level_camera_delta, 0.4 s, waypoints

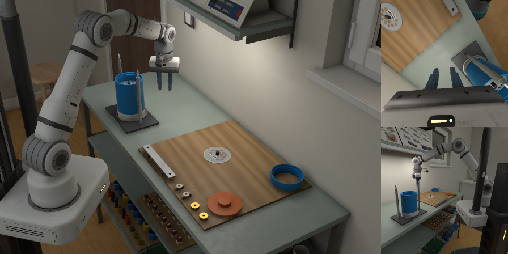R -96 900 1676, 0 100 1, -100 0 8, 28. Base. Camera 1099, 0 54 84, 100 0 0

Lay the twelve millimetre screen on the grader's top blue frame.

R604558397500500499500 B500500500
